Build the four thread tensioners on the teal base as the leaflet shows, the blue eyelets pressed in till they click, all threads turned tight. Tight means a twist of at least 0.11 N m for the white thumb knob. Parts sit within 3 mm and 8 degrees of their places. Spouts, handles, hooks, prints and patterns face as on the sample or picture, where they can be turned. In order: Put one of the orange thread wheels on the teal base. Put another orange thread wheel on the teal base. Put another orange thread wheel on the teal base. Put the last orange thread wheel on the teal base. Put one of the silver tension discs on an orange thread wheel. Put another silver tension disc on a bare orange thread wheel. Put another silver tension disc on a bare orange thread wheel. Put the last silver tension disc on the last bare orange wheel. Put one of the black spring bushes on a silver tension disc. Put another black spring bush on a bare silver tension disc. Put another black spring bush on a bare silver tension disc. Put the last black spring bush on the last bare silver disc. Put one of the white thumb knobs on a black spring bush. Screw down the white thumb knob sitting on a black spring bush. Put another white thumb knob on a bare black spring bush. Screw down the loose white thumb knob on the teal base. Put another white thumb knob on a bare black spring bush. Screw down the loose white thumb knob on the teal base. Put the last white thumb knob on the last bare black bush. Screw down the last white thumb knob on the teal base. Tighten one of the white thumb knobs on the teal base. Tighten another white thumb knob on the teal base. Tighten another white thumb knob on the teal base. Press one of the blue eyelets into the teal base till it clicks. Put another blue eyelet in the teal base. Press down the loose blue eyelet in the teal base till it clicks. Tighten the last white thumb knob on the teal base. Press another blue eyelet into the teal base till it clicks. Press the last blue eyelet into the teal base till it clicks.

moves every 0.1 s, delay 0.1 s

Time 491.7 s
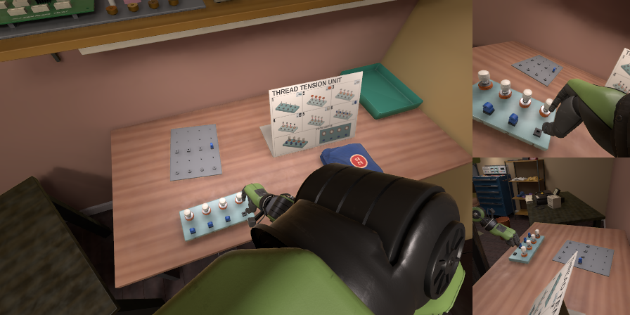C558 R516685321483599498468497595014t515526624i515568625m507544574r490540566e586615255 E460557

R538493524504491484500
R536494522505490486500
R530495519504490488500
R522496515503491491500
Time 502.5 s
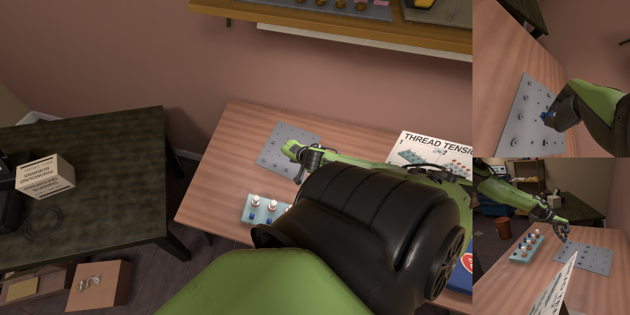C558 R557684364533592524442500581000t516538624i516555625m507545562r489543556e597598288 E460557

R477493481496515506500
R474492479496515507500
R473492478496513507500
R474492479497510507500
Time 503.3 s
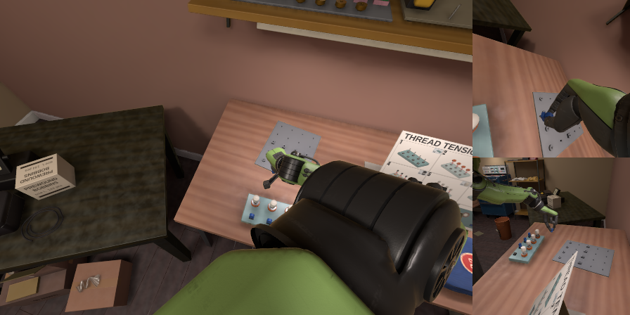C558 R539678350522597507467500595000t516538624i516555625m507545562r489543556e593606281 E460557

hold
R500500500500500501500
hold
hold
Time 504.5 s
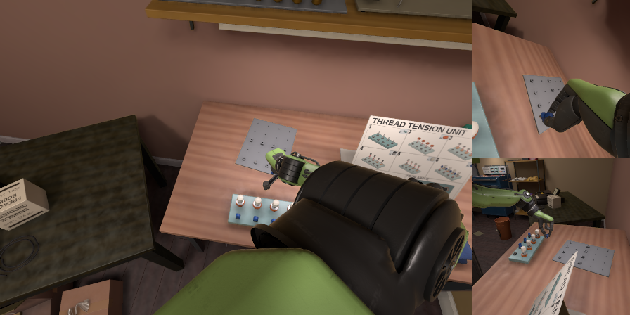C558 R539679349521597507467500595000t516538624i516555625m507545562r489543556e592606282 E460557

B500500426
B500500423
B500500423
B500500423
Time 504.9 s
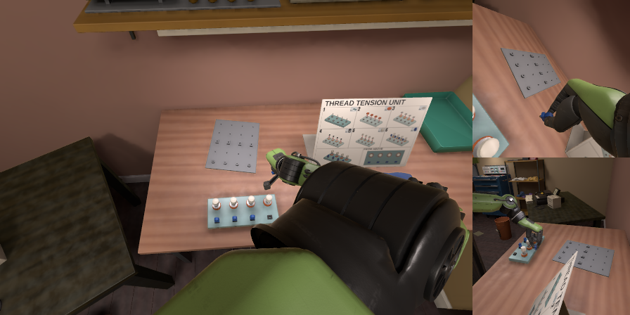C558 R539678349521597507467500595000t516538624i516555625m507545562r489543556e593605281 E460557

B500500426
B500500429
B500500435
B500500443
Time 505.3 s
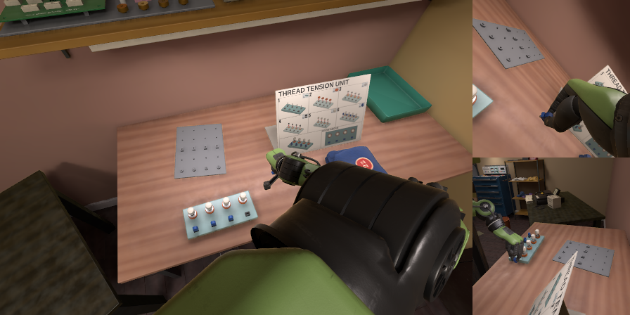C558 R539678349521597507467500595000t516538624i516555625m507545562r489543556e593605281 E460557

B500500453
R499500500 B500500464
B500500474
B500500486
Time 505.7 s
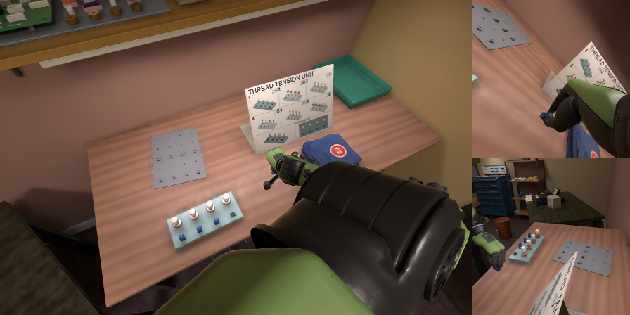C558 R539678349521597507467500595000t516538624i516555625m507545562r489543556e593606281 E460557

R498500500
hold
hold
hold
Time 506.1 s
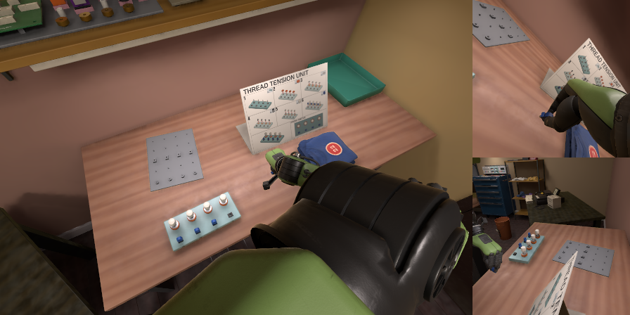C558 R539679349521597507467500595000t516538624i516555625m507545562r489543556e593606280 E460557

hold
R495501495500499502500
R489503489499498504500
R479507479498497508500
R470510471497497512500
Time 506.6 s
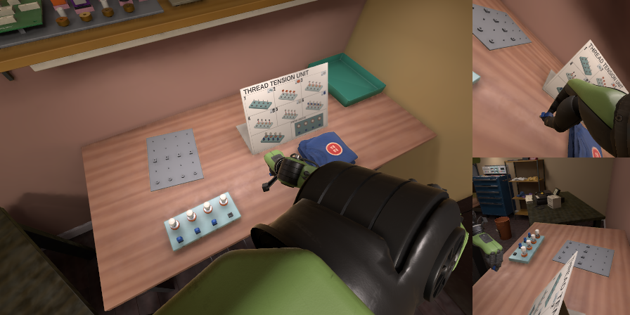C558 R535680346517598507465500594000t516538624i516555625m507545562r489543556e592608276 E460557

R466511466497498514500
R465512464497499515500
R465513463496500514500
R466513464496502514500
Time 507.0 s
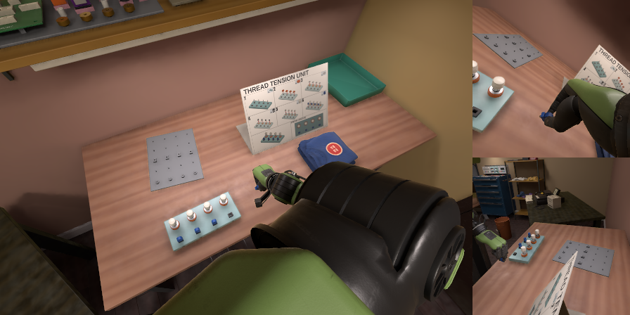C558 R520685332496600502463496593000t516538624i516555625m507545562r489543556e585617261 E460557

R470512468497502512500
R476512474498502510500
R484511483499502507500
R492510491499501503500
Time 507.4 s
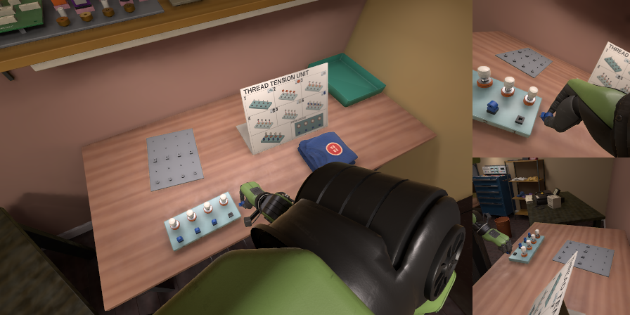C558 R507690320479598499467494594000t516538624i516555625m507545562r489543556e576621249 E460557

R497506496
hold
hold
hold
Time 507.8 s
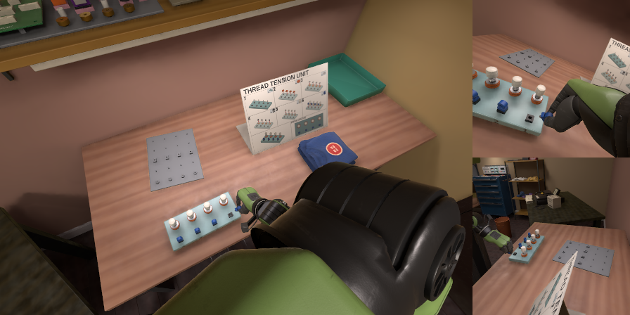C558 R506692318478598498468494594000t516538624i516555625m507545562r489543556e574622247 E460557

hold
hold
hold
R501500500
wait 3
R497508500
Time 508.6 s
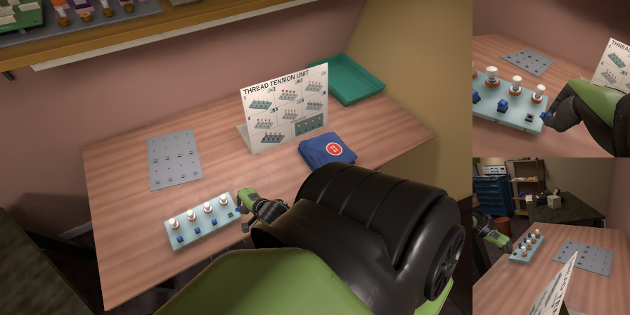C558 R506692318478598498468494594000t516538624i516555625m507545562r489543556e575622247 E460557

R495515501
R495514501
R497509500
R497503498
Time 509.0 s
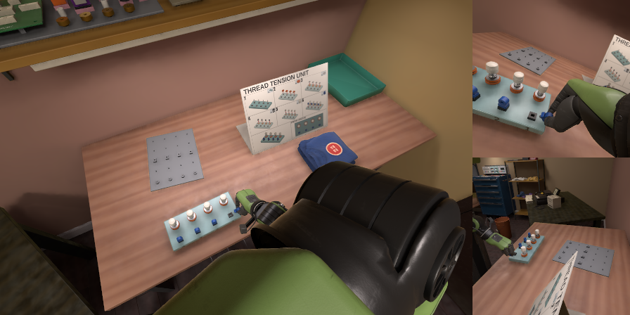C558 R504697318478598498468494594000t516538624i516555625m507545562r489543556e571624247 E460557

R496499497500499500500
R495496497
R494496497
R493496496500499500500
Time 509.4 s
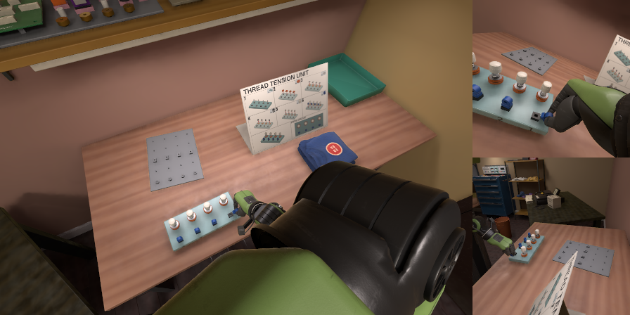C558 R503697317478598498467494594000t515538624i516555625m507545562r489543556e569624246 E460557

R491497495
R491498495500499501500
R492499496
R497498498t505516494
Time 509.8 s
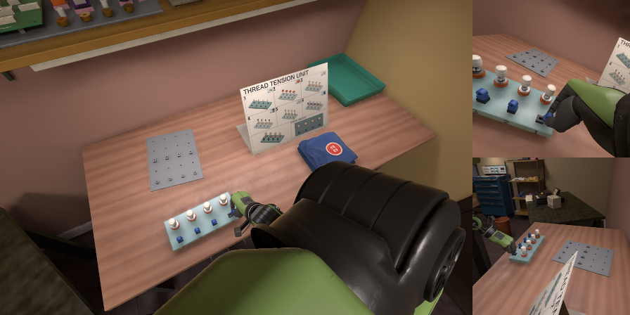C558 R500696316478597498465494594000t514538624i516555625m507545562r489543556e567625244 E460557

R502496501500500500500
R502494500
R498493498t505514495i502486495
R494493496t503509497i501492497
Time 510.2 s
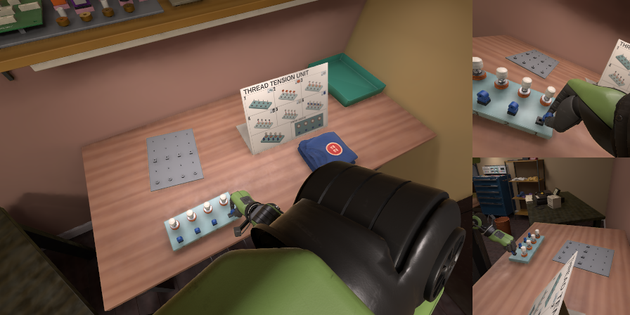C558 R500694316478597498465494594000t515538624i516555625m507545562r489543556e568625244 E460557

R493494496500499500500t502507498i501493498
R495497498m500500501
R498499499r500500501
hold
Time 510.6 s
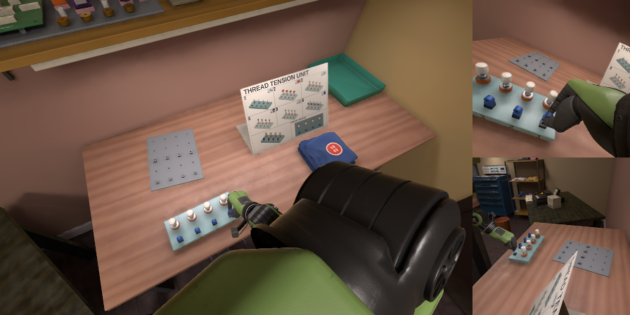C558 R498692315478597498465494593000t516537624i516556626m507545563r489543556e567625243 E460557

hold
R502504501
R503508501
R502508501
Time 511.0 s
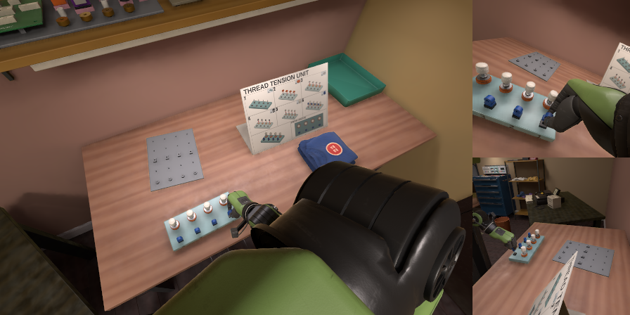C558 R498693315478597498465494593000t516537624i516556626m507545563r489543557e567625243 E460557

R501505501
R500504500
R500504500
hold
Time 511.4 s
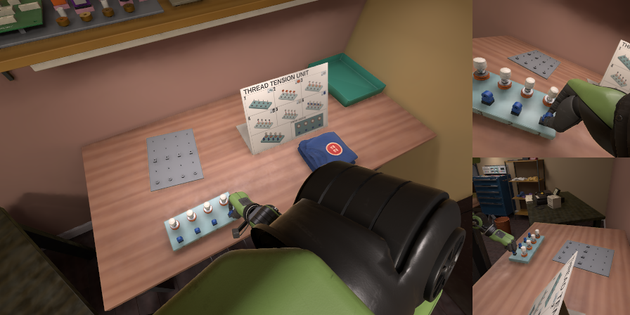C558 R498695315478597498465494593000t516537624i516556626m507545563r489543557e566625243 E460557

hold
Rt500510497i501491497
Rt501511496i502489496r500500499
Rt501515494i503486494
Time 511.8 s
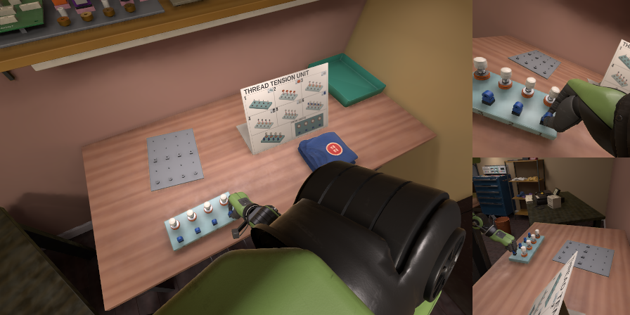C558 R498695315477597498465494593000t517537624i516556625m507545563r489543557e566625243 E460557

R500501499499503503500t502522491i504479490
R499502498498505505500t502524490i504476489
R500504498498504504500t502524490
R500505499m500500499
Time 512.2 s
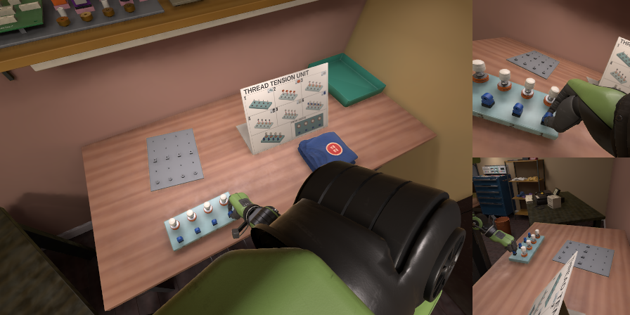C558 R498696315473596498469494595000t516538624i516555625m507545563r489543556e566625243 E460557

R500507499
R501510499
R501513499
R501515499
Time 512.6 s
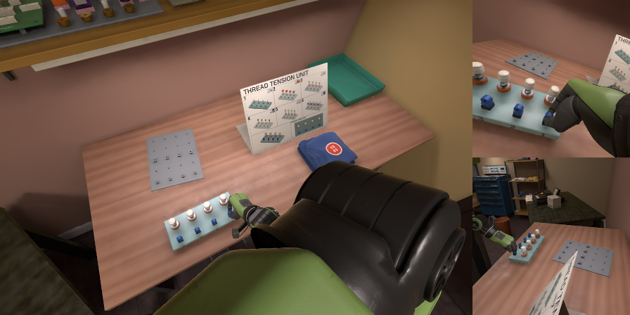C558 R497697315471596498470493595000t516538624i516555625m507545563r489543556e565626244 E460557

R501516499
R501517499
Rt502522491i504478490
R501516499t501517494i503483493m500500501r500500501
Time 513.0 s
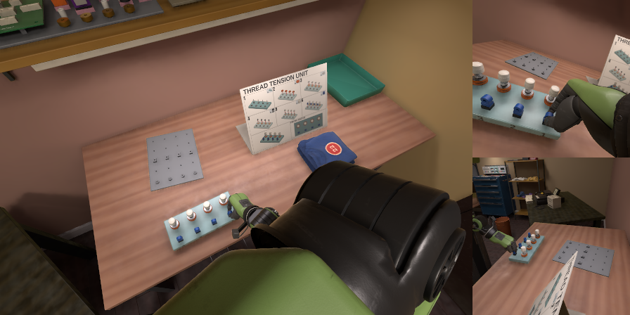C557 R497697316471596499470492595000t516538624i516555625m507545563r489543556e565626244 E460557

R501510499
R501504500t501519493i503480492m500499502
R501500500i504479491
R501497500t502521492i502478490
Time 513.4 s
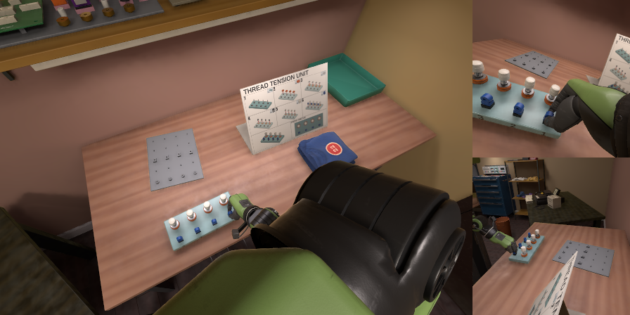C558 R498697315472596498470494595000t516538624i521557626m507545564r489543557e566625243 E460557

R499496499t501521491i499476488
R500497499t501522490m500501499
Rt503523490i505476489
hold
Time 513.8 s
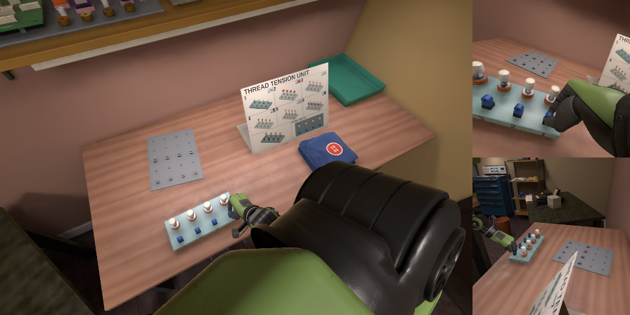C558 R498696314472596497470494595000t515538624i516555625m507544564r489543557e566625242 E460557

hold
Rt501512495i502487495
Rt500499500i500499500
R501497500t500498500i500501500
Rt500498500i500502500
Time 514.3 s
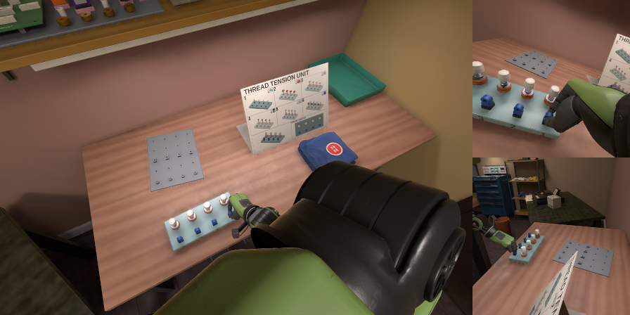C558 R498696314472596497470494595000t515537624i516557626m507545564r489543557e566625242 E460557

Rt500497500i500503499
Rt500493500i499507499m500500502r500499502
Rt500487500i499516499m500497504r500499505
Ri499513500m500499504r501498506
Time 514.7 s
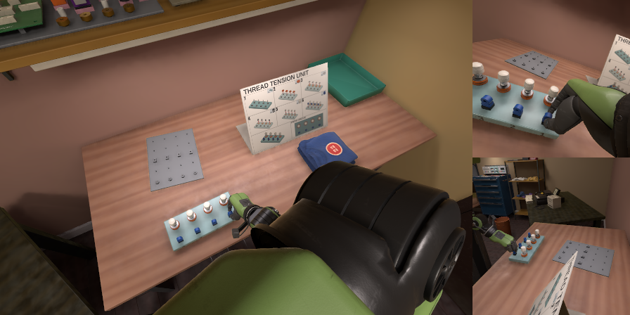C558 R498696314472596497470494595007t515531624i515563625m507545565r489542558e566625242 E460557

Rt500492500i500507500m500498505r501499506
Rm499500506r500499504
Ri500499500m499500505r500500503
Rm500501503
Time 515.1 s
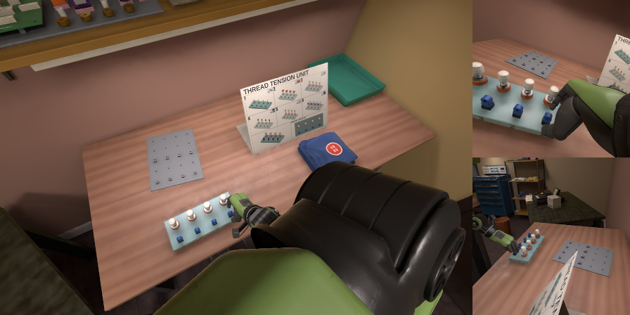C558 R498696314472596497470494595021t515522624i515573625m507543571r490541564e566625242 E460557

Rm500501502r500500501
hold
R500497500
R500491500
R504480499500500499500
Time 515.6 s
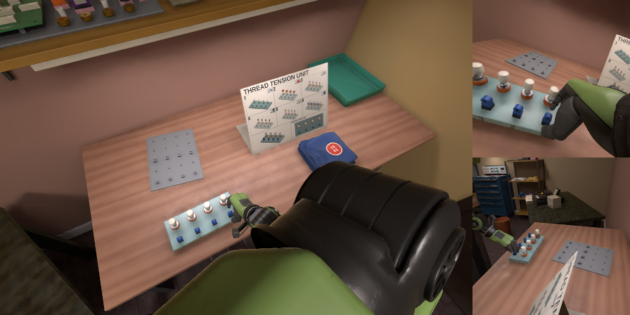C558 R498695314472596497470494595022t515521624i515572625m506544574r490540566e566625242 E460557

R509466499499499496500
R514462499499498494500
R516466498499498493500
R514475498499498494500
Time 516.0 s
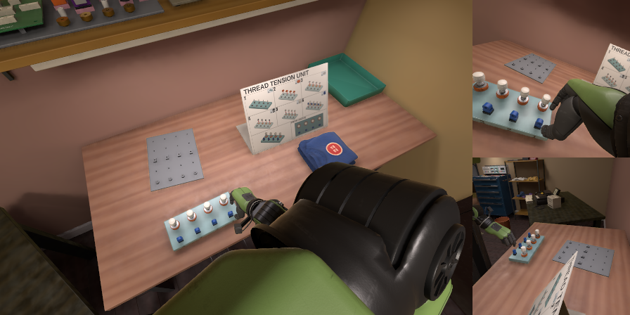C558 R503681314478598496468497595022t515521624i515572625m506544574r490540566e576620245 E460557

R509483499499499495500
R504491500
R501497500
hold
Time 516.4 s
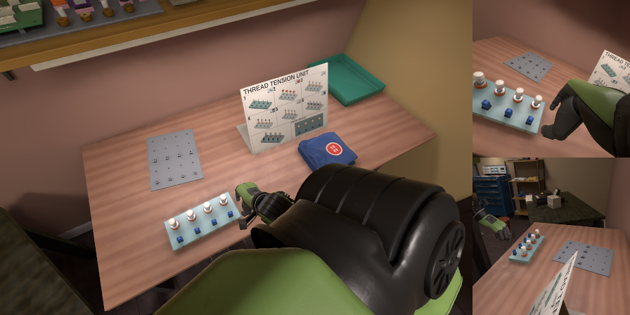C558 R506674314484599495467500594022t515521624i515572625m506544574r490540566e580618247 E460557

hold
hold
hold
hold
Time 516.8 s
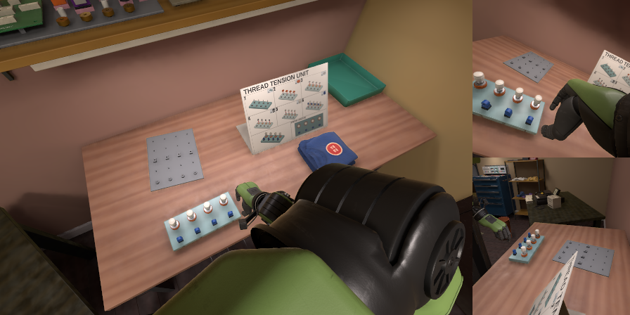C558 R506674314484599495467500594022t515521624i515572625m506544574r490540566e580618247 E460557

hold
hold
hold
hold
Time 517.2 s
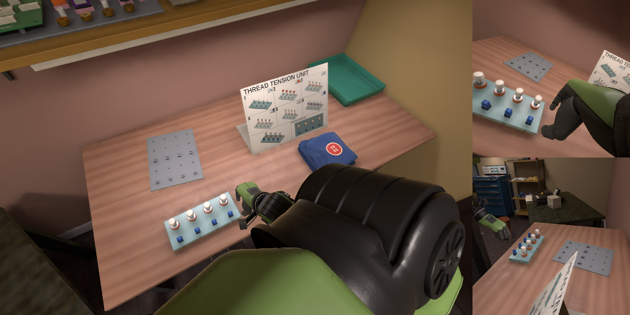C558 R506674314484599495467500594022t515521624i515572625m506544574r490540566e580618247 E460557

done
